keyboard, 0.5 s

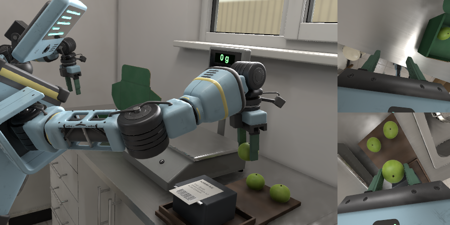R 231 304 795, 13 99 0, 27 -3 -96, 51. L -429 294 1456, 12 99 12, 69 0 -73, 69. Base. Camera 464, 1 25 97, 100 -5 0

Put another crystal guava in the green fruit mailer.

R> a75 r10 w88 i1 q4 x3
